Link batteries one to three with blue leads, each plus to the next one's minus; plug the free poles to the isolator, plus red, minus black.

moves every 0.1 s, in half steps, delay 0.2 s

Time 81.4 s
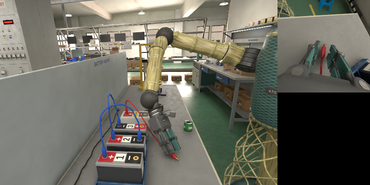C517 R529605391535577447431484430032e541489513

hold
hold
hold
hold
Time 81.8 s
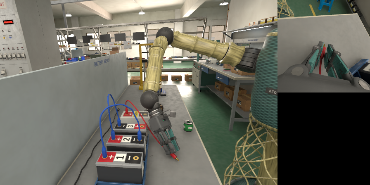C517 R529605391535577447431484430015e541488513

R506472511499498506500
R511446524497494513500
R510436529494490522500e530452547
R501444526492486528500e532456545
R489450525494484532500e532454534
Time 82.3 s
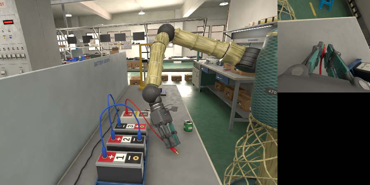C517 R531596395530579447435476428014e546481519

R484454522497482533500e530454525
R482456520501480533500
R477460519504480532500
R475464517510482531500
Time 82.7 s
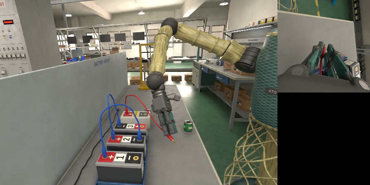C517 R527586400517583447454459421014e552471525

R473466516515484532500
R472466514519486531500
R472468514523488530500
R472470512524490530500
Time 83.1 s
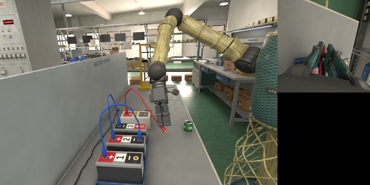C517 R521578404503590456474459413014e559456519

R473472510526494527500e547416413
R473474510528498527500e553418399
R474476511528500527500
R474478511528502527500
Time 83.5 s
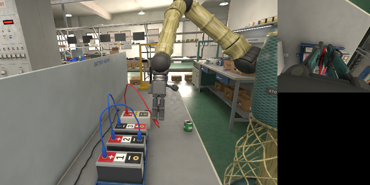C517 R515572407486595473486471405015e569439502

R471480510528506527500
R469482510528508529500
R468486513528510529500
R472500512526512525500e569484337
